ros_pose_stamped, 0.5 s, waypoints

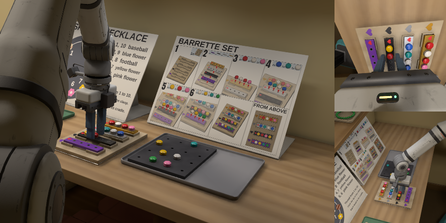R 420 508 42, -1 0 -100, 91 42 -1, 29. Camera -9 -343 419, 58 75 -31, 80 -59 8
pose: {position: {x: 0.4199, y: 0.5076, z: 0.0415}, orientation: {x: -0.538, y: -0.843, z: 0.002, w: 0.005}}
gripper: {position: 0.0295}

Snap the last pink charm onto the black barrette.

pose: {position: {x: 0.4243, y: 0.4970, z: 0.0618}, orientation: {x: -0.538, y: -0.843, z: 0.003, w: 0.002}}
gripper: {position: 0.0294}
